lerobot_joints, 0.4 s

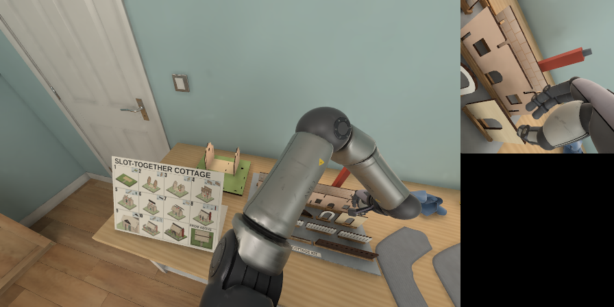R joints 24 131 12 102 103 -52 -132, -293 -488 124, -24 -1 -97, 3 -100 0, 18, tips 12 24 105, 20 55 105, 5 55 105, -9 34 55. Torso joints 748. Base. Head -75 40. Camera 71 -84 630, 21 -74 -64, -96 -27 0
{"j1.pos": 23.8, "j2.pos": 131.1, "j3.pos": 11.5, "j4.pos": 101.7, "j5.pos": 102.5, "j6.pos": -51.8, "j7.pos": -132.0, "grip.pos": 22, "thumb_x.pos": 12.2, "thumb_y.pos": 24.0, "thumb_z.pos": 104.7, "index_x.pos": 20.2, "index_y.pos": 54.9, "index_z.pos": 105.3, "middle_x.pos": 5.1, "middle_y.pos": 54.5, "middle_z.pos": 105.3, "ring_x.pos": -8.6, "ring_y.pos": 34.3, "ring_z.pos": 55.4, "t1.pos": 747.6, "forward.pos": 0.0, "left.pos": 0.0, "turn_left.pos": 0.0, "pan.pos": -74.5, "tilt.pos": 40.0}

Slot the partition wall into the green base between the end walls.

{"j1.pos": 24.1, "j2.pos": 130.8, "j3.pos": 11.6, "j4.pos": 102.3, "j5.pos": 104.0, "j6.pos": -50.6, "j7.pos": -132.2, "grip.pos": 22, "thumb_x.pos": 12.2, "thumb_y.pos": 24.1, "thumb_z.pos": 104.7, "index_x.pos": 20.1, "index_y.pos": 55.6, "index_z.pos": 105.3, "middle_x.pos": 5.0, "middle_y.pos": 54.5, "middle_z.pos": 105.2, "ring_x.pos": -8.6, "ring_y.pos": 34.3, "ring_z.pos": 55.5, "t1.pos": 747.7, "forward.pos": 0.1, "left.pos": 0.0, "turn_left.pos": 0.0, "pan.pos": -74.4, "tilt.pos": 40.0}
